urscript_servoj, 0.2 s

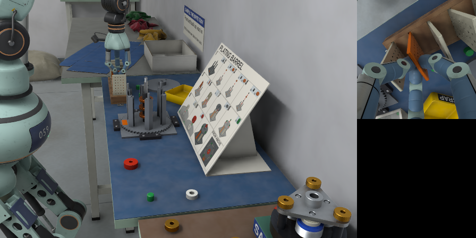R joints -46 13 128 -12 33 8, 242 267 105, 1 0 -100, 67 74 1, 2, tips 0 -8 146, 10 6 147, -7 3 146. Torso joints 260. Base. Camera 585 -1061 556, -8 90 -43, 99 10 3
servoj([-0.8040, 0.2294, 2.2298, -0.2022, 0.5813, 0.1326])
rq_move(251)
set_thumb([0.000, -0.008, 0.146])
set_index([0.010, 0.006, 0.147])
set_middle([-0.007, 0.003, 0.146])
set_torso([0.260])
set_base([0.000, 0.000, 0.0000])

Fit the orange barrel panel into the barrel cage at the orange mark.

servoj([-0.8044, 0.2270, 2.2294, -0.2016, 0.5840, 0.1320])
rq_move(241)
set_thumb([0.000, 0.008, 0.137])
set_index([-0.012, -0.007, 0.132])
set_middle([0.012, -0.007, 0.132])
